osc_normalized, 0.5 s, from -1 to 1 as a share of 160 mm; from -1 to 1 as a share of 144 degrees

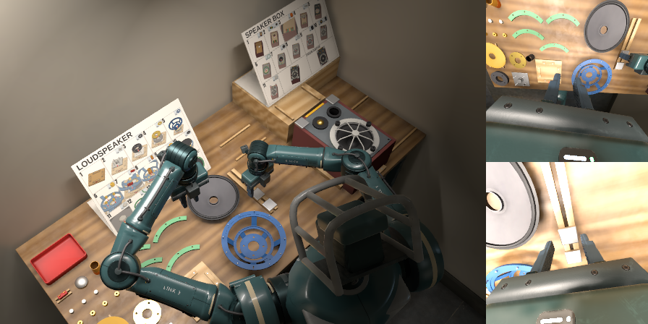R 532 17 57, -1 0 -100, 41 -91 -1, 52. L 409 271 311, 1 0 -100, 25 -97 0, 26. Base. Camera -285 357 1430, 55 -20 -81, -34 -94 0

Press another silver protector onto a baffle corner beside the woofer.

[0.005, -0.017, -0.107, -0.001, -0.004, -0.007, 0.06, 0.000, 0.000, 0.000, 0.000, 0.000, 0.000, 0.53, 0.000, 0.000, 0.000]
